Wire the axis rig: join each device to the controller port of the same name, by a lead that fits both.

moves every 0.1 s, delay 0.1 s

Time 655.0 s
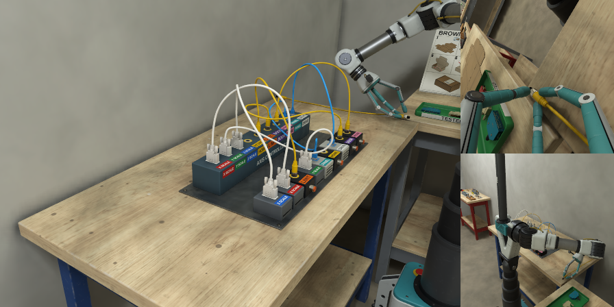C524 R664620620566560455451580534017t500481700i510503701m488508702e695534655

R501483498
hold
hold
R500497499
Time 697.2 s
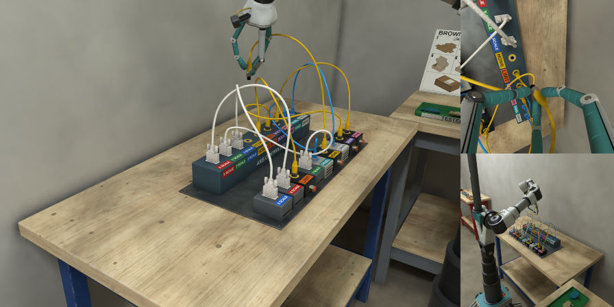C524 R517557524490588546477453585017t500481700i512506701m489506702e599490540

R502551497503498501500
R501551497503498501500
R501553497503498501500
R501552498504498501500
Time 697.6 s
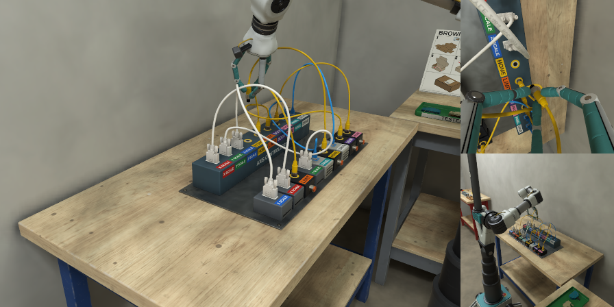C524 R517573524488586549476449583017t500481700i512506701m489506702e597496541

R501551498
R501548498503499501500
R501542499502499501500
R501535498502499501500
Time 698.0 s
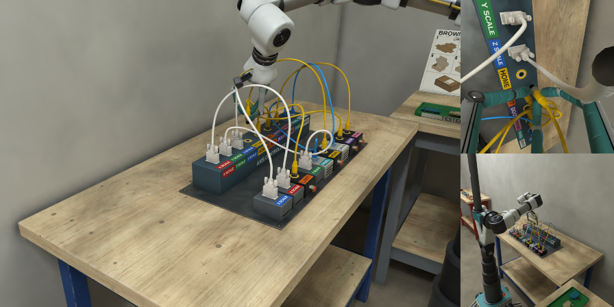C524 R517589524486584552475446581017t500481700i512506701m489506702e594504541

R501525498
R501516498
R500508499
hold
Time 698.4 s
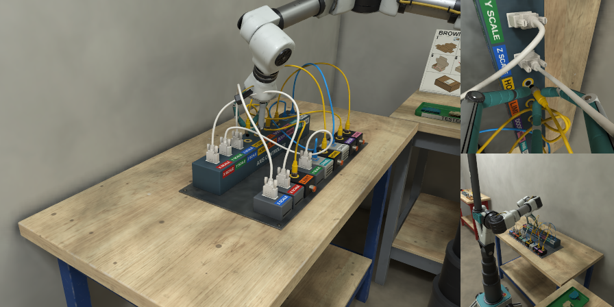C524 R517597524485583553475445580017t500481700i512506701m489506702e593509540

hold
hold
hold
hold
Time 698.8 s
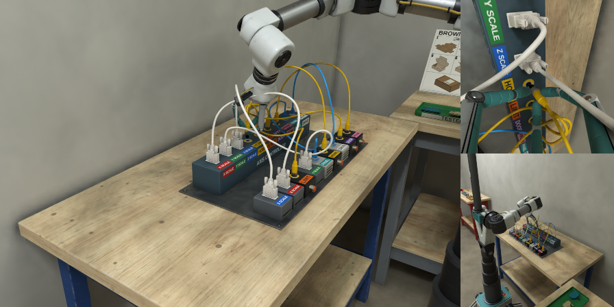C524 R517598524485584553475445580017t500481700i512506701m489506702e593509540

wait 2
R501500498501500499500
R501501498502500499500
R501502497503500499500
R501503497503500499500
R501503497
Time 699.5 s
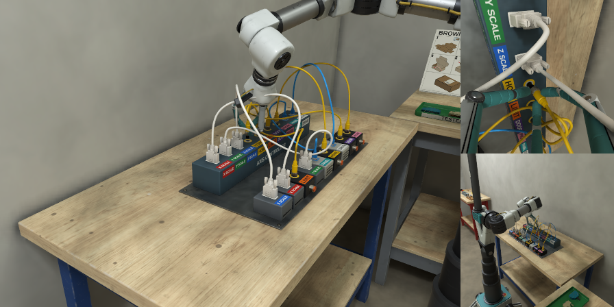C524 R517599524486583554474444579017t500481700i512506701m489506702e592510539

R501503498
R501502498
hold
hold
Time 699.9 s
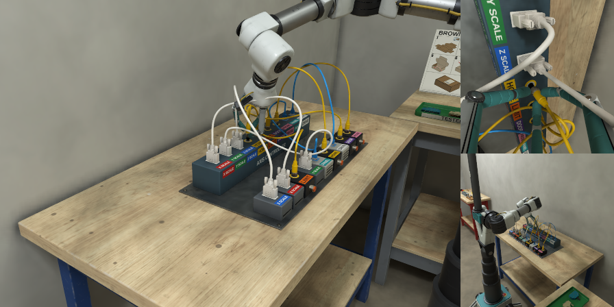C524 R517600524486582555474443578017t500481700i512506701m489506702e592510538

hold
R500500499501500500500
hold
R500501499
R500502499501500500500
R500503499
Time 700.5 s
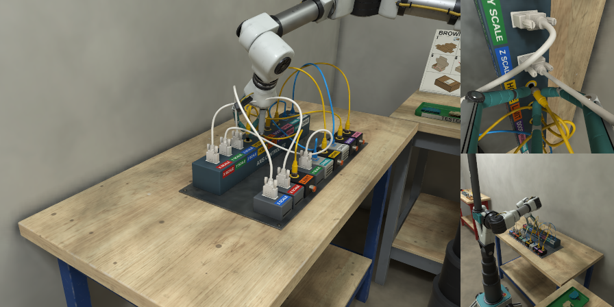C524 R517600524486582556474443578017t500481700i512506701m489506702e591511538

R500504499
hold
hold
hold
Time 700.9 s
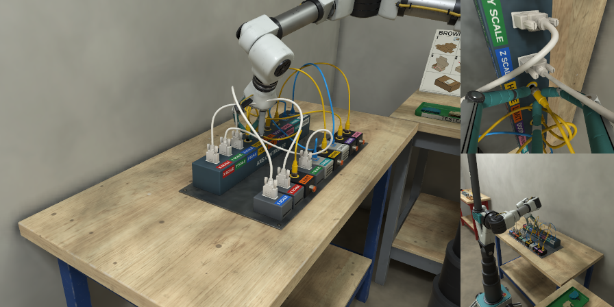C524 R517601524486582556474442578017t500481700i512507701m489506702e591511538

R500501499
R501503499
R501504498499500499500
R501504498497500498500
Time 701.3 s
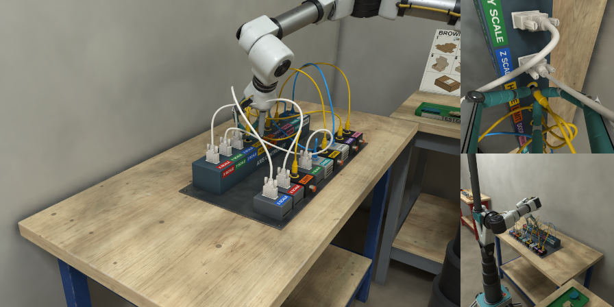C524 R517601524486582556474442578017t500481700i512507702m489507702e591511538

R500502499492500497500
R500500500486501496500
R499499502483501495500
R499500503482501494500
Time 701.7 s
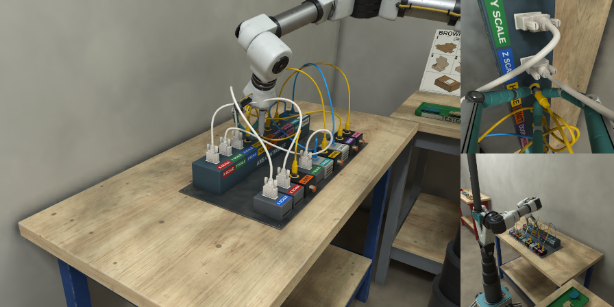C524 R517602524488585551473448581018t500481700i512508702m489508702e592512540

R499501502485500495500
R500502501490500497500
R500503499494500498500
hold
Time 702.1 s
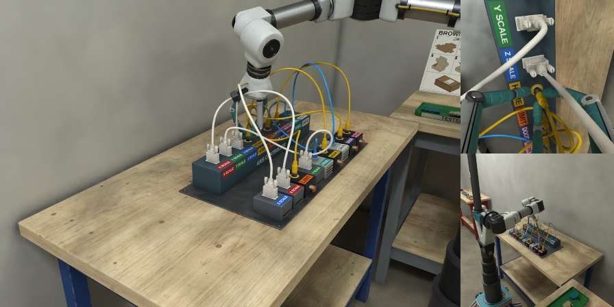C524 R517602524493593537471462588018t500481700i512508702m489508702e595515546

hold
hold
hold
hold
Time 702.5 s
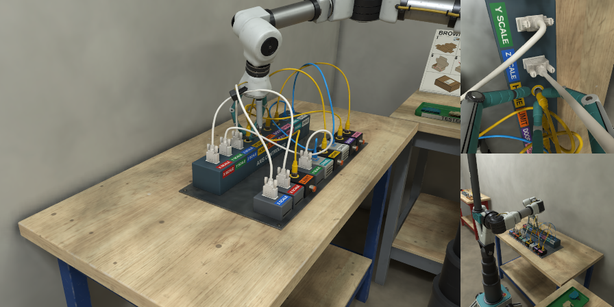C524 R517602524494594534471466589018t500481700i512508701m489507702e595515546

hold
Rt500504500i500499498m499499498
Rt500499500i506502498m493503497
Rt500495500i509504498m489505497
Rt500494500i508504499
Ri503502500m497502501
